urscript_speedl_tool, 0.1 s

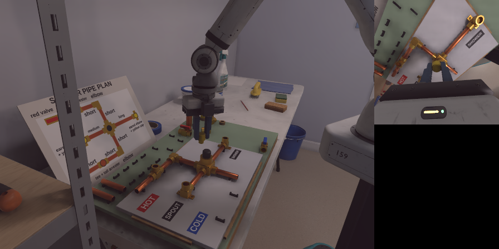R 53 342 700, 0 100 1, 95 -1 30, 22. Base. Camera 509, 1 40 91, 100 -3 0

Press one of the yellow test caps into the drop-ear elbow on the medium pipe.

speedl(in_tool([-0.217, -0.155, 0.053, 0.00, 0.00, 0.00]), a=5)
rq_move(254)
set_base([0.000, 0.000, 0.00])
